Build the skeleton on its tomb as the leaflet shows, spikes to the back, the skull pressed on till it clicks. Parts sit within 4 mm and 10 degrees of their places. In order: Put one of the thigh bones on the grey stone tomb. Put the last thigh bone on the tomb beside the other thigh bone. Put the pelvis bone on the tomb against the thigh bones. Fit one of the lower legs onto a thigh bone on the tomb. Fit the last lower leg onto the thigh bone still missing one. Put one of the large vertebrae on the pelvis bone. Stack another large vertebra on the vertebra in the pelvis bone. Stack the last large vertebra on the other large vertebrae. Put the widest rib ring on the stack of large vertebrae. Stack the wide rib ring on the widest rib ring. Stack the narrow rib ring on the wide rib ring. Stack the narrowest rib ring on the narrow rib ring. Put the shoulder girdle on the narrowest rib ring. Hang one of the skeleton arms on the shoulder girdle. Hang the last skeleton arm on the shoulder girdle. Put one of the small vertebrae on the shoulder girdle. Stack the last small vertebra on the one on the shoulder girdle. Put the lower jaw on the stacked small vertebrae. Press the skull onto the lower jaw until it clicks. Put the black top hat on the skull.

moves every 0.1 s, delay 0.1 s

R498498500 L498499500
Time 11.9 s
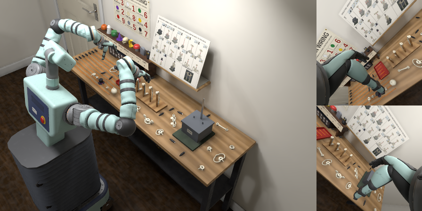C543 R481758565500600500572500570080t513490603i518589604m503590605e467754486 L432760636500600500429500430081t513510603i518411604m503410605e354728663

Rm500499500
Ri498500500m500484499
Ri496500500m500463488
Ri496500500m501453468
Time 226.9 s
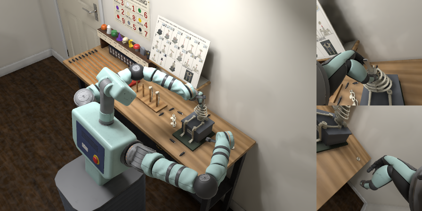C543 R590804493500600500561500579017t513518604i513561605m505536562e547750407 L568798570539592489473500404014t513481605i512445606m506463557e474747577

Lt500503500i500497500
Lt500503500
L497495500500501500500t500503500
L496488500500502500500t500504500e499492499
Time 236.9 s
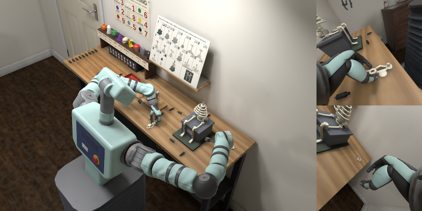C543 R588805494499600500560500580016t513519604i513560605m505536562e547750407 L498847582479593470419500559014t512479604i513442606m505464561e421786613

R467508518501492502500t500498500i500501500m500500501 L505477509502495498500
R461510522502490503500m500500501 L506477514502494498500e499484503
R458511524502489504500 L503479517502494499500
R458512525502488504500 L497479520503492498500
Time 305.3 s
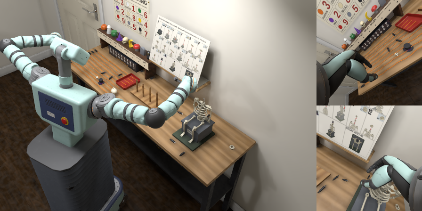C543 R544786581473593524570501572015t513520604i513559606m505536562e501745490 L358804695500600500436500423012t512478605i513443605m506464563e283747636

R476513512500482499500
R475514512500482499500
R474514512499482499500
R473515512499482499500
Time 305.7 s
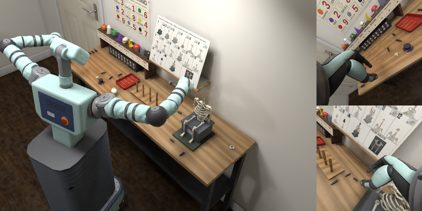C543 R534792586469594517550501587015t513520604i513559606m505536562e502745493 L358804695500600500436500423012t512478605i513443605m506464563e283747636

R473515513500482499500
R473515513500483499500
R476513511500486499500
R481509508500490500500
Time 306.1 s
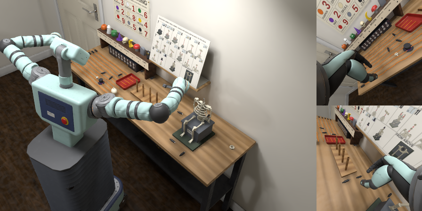C543 R521800592468595507523501597015t513520604i513559606m505536562e506745499 L358804695500600500436500423012t512478605i513443605m506464563e283747636

R488505504500494500500
R495501501
hold
hold
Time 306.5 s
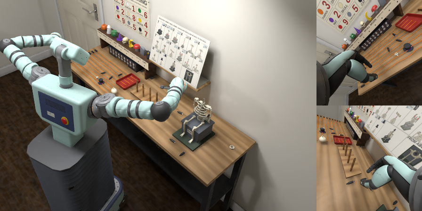C543 R518802594468595505518501598015t513520604i513559606m505536562e507745501 L358804695500600500436500423012t512478605i513443605m506464563e283747636

B500500501
B501501507
B502504518
B503506531
R497498501 B505508544
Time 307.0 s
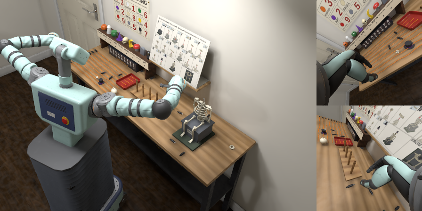C543 R515802602467594503512501599015t513520604i513559606m505536562e508745509 L349804695500600500441500420012t512478605i513443605m506464563e277747632

B506510554
B506512562
B507513568
B508513572
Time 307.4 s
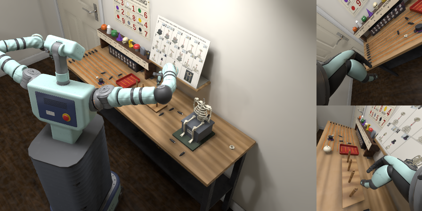C543 R501802628467595498497501600015t513520604i513559606m505536562e509745530 L322804692500600500454500411012t512478605i513443605m506464563e264747621

B507513573
B507514572
B507513568
B506511561
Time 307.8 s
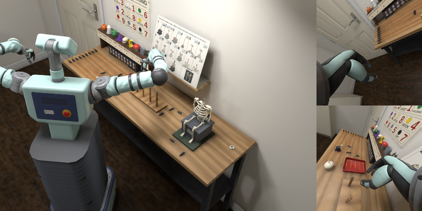C543 R475802658469595491474501597015t513520604i513559606m505536562e505745565 L286804681500600500475500403012t512478605i513443605m506464563e245747598

B505510553
B505508543
B504505530
B502503517
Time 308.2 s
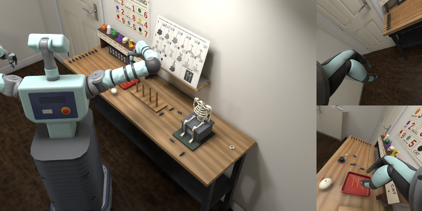C543 R452802675471595486459501591015t513520604i513559606m505536562e496745592 L263805669501600500491500400012t512478605i513443605m506464563e234747577

hold
hold
hold
hold
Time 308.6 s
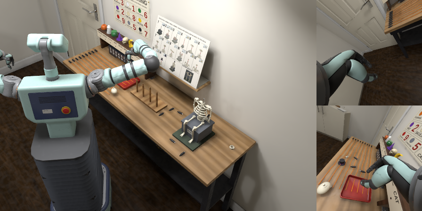C543 R451802676471595486458501591015t513520604i513559606m505536562e495745594 L261804667500600500492500400012t512478605i513443605m506464563e234747576

hold
hold
hold
hold
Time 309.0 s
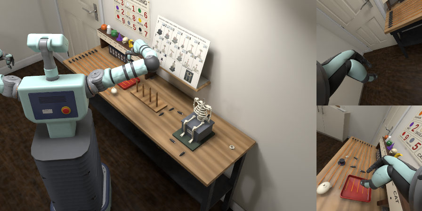C543 R451802677471595486458501591015t513520604i513559606m505536562e495745594 L261804668500600500492500400012t512478605i513443605m506464563e234747576

R494502501500497500500
R487506505500493500500
R480510509501489499500
R475513510501486499500
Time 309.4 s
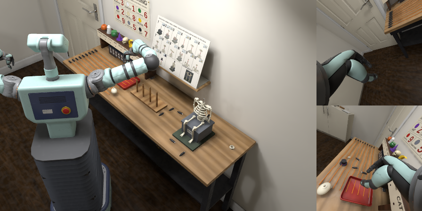C543 R447804678472595483452501587015t513520604i513559606m505536562e494745597 L262804667500600500492500400012t512478605i513443605m506464563e234747576

R474514510501484499500
R474514510502483499500
R475513510502483499500
R476512509502484499500
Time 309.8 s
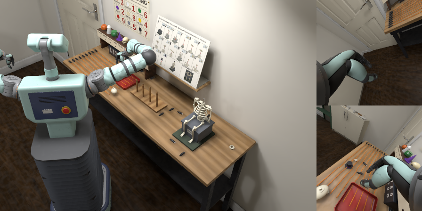C543 R436811683479595479431501573015t513520604i513559606m505536562e490747611 L262804668500600500492500400012t512478605i513443605m506464563e234747576

R477512509502484499500
R477512509502483499500
R477512509502483499500e484520528 Le500501502
R477512508501483499500e485524525
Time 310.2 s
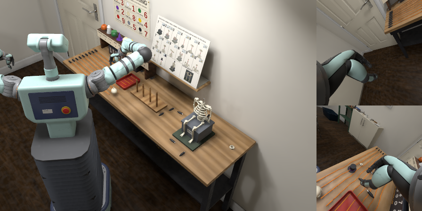C543 R425817688486596476415501552015t513520604i513559606m505536562e484751624 L261804668500600500492500400012t512478605i513443605m506464563e234747576

R477512508501484500500e483527525
R477512509502484500500e480527525
R477512509502483500500e478526522
R477512508502483500500e475529522
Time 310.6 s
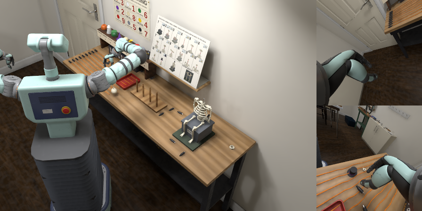C543 R415823692493597475404500528015t513520604i513559606m505536562e476762636 L261804668500600500492500400012t512478605i513443605m506464563e234747576

R477512508502484500500e472529522
R476513509502484500500e468528520
R475513510502483500500e462528520
R474513510503483500500e458526518
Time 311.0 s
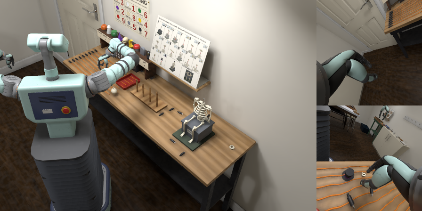C543 R405829697499597476400500502015t513520604i513559606m505536562e464775645 L261804668500600500492500400012t512478605i513443605m506464563e234747576

R474514509503485500500e456521516
R476513509502486500500e453516514
R481509507502489500500e458512510
R487506504502493499500e468508506
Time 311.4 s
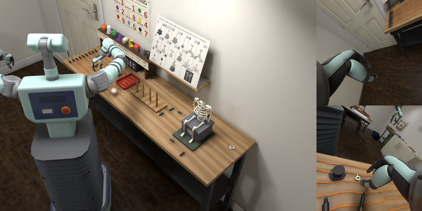C543 R393837702504598479403499477015t513520604i513559606m505536562e441786653 L261805668500600500492500400012t512478605i513443605m506464563e234747576

R494502501501496499500e481503503
hold
R501498499
hold
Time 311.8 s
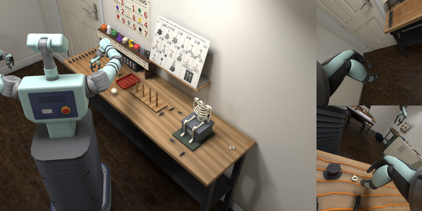C543 R391838703506598480403500474015t513520604i513559606m505536562e437787654 L261805668500600500492500400012t512478605i513443605m506464563e234747576

hold
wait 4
R503506493
R505515488
R505519488
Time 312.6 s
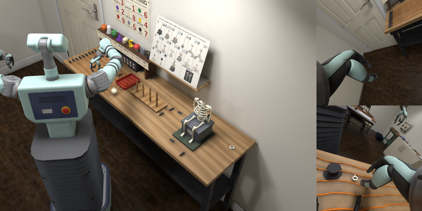C543 R392840701506598480403500474015t513520604i513559606m505536562e440789652 L261805668501600500492500400012t512478605i513443605m506464563e234747576

R505518490
R503514494
R501510497
R501505498
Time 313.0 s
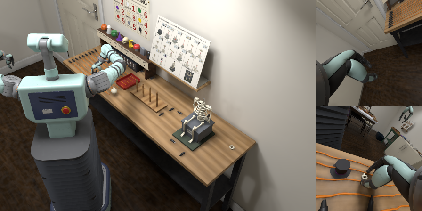C543 R393847698506598480403500474015t513520604i513559606m505536562e442792651 L261804668500600500492500400012t512478605i513443605m506464563e234747576

hold
hold
Rt500505500i500493500
hold
Rt500505500i501492499
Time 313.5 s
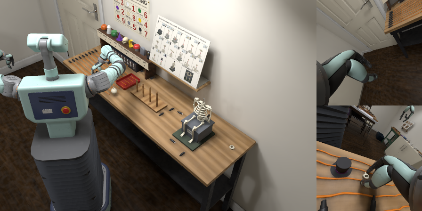C543 R393849698505598480403500474011t513522604i513556606m505536562e441793650 L261804668500600500492500400012t512478605i513443605m506464563e234747576

Rt500504500i501492499
Rt500504500i501494500
Rt500501499i500498499
Rt501506498i501495498m500500498
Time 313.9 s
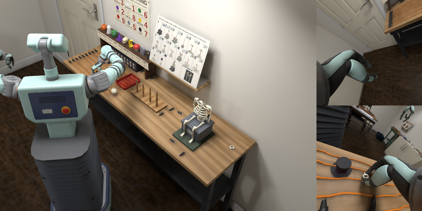C543 R393849698506598480403500474005t513525605i513550606m505536562e442793650 L261805668500600500492500400012t512478605i513443605m506464563e234747576

Rm500500497
Rt500508498i501494498
R500498499m500500497
Rm500500497
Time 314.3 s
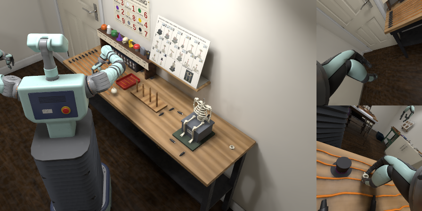C543 R393849698506598480403500474005t513526604i514550605m505537560e441793650 L261805668500600500492500400012t512478605i513443605m506464563e234747576

hold
Rt501506499m500500497
hold
hold
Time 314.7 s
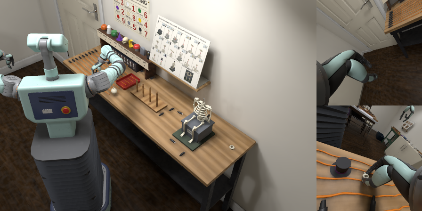C543 R393849698506598480403500474004t513526604i513550605m506537557e441793651 L261805668500600500492500400012t512478605i513443605m506464563e234747576

R502499499m500501498
hold
hold
R502489497500503500500
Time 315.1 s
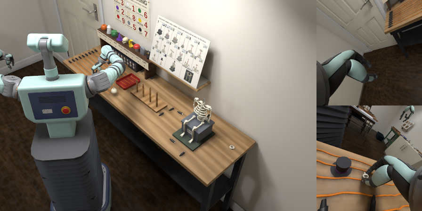C543 R393849698506598480403500474005t513526604i513550605m506538554e441793651 L261805668500600500492500400012t512478605i513443605m506464563e234747576

R502479495500506500500
R504471493500510500500
R505466490500514501500
R505464488500517501500
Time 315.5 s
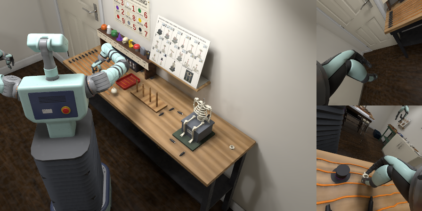C543 R394841697504598480401501483005t513526604i513550605m506538554e449790649 L261805668501600500492500400012t512478605i513443605m506464563e234747576

R506465488500517500500e531481489
R506466489499517501500
R505467489499518501500
R505469489499518501500
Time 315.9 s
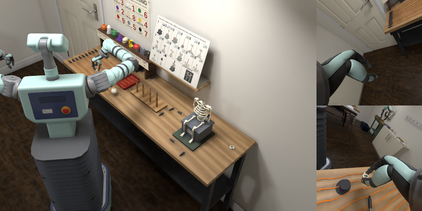C543 R396826692499598480400500509005t513526604i513550605m506538554e464782644 L261804668500600500492500400012t512478605i513443605m506464563e234747576

R505469489499517501500
R505469489500517500500
R505469490500518500500
R505470490499517501500
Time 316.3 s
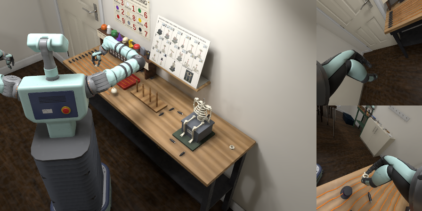C543 R398811687493598482408500539005t513526604i513550605m506538554e476771636 L261804668500600500492500400012t512478605i513443605m506464563e234747576

R505470489499517501500
R505469489500517500500
R505468489500517500500
R505467488499518500500
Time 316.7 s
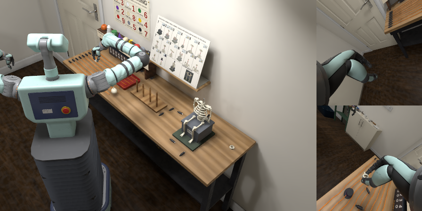C543 R400798683487598484422500563005t513526604i513550605m506538554e482761629 L261804668500600500492500400012t512478605i513443605m506464563e234747576

R505466488499518500500
R505466488500516500500
R505468488500515500500
R504474491500512500500
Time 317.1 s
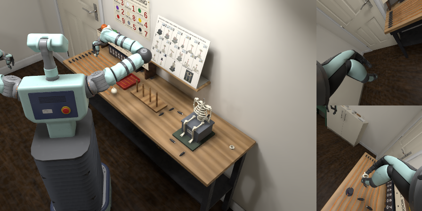C543 R401785678484598488439500579005t513526604i513550605m506538554e484753625 L261804668500600500492500400012t512478605i513443605m506464563e234747576

R503480493500508500500
R502489496
R501496498
R500499499499500500500
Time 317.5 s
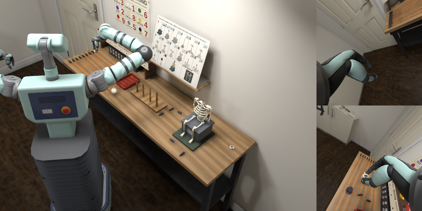C543 R402777676482598490450500587005t513526604i513550605m506538554e485748622 L261804668500600500492500400012t512478605i513443605m506464563e234747576

hold
hold
hold
B498496497
